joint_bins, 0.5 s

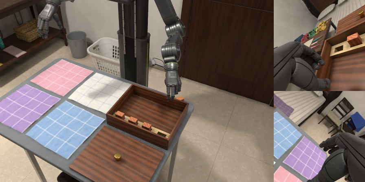R joints 113 26 -114 109 67 -67 90, 532 -44 333, 0 0 -100, 100 0 0, 81, tips 13 -10 103, 18 89 104, 3 90 105, -11 90 102, -24 88 86. L joints -10 27 23 104 11 -54 23, 453 506 118, 22 13 -97, -81 -52 -26, 27, tips 12 -20 105, 20 -60 106, 5 -60 105, -8 -33 55, -18 -33 50. Torso joints 872. Base. Camera 1212 767 848, -65 -37 -66, -49 87 0

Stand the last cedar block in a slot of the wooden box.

128 128 128 128 128 128 128 255 128 128 128 128 128 128 128 128 128 128 128 128 128 128 128 116 98 149 152 82 108 157 87 128 128 128 128 128 128 128 128 128 128 128 128 128 128 128 128 128 128 128
